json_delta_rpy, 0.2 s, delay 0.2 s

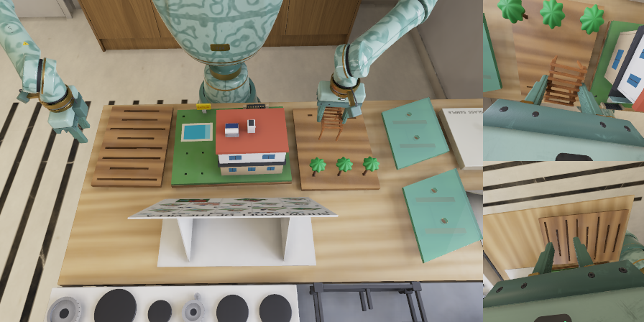R 439 -361 172, 0 0 -100, -99 -11 0, 38. L 387 317 148, 1 0 -100, -10 -100 0, 57. Base. Camera 938 73 878, -49 -1 -87, 1 100 -2

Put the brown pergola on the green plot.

{"left": {"position": {"x": -29.6, "y": -31.4, "z": 5.2}, "rotation": {"roll": -0.1, "pitch": 0.5, "yaw": 0.4}, "grip": 0.43}}
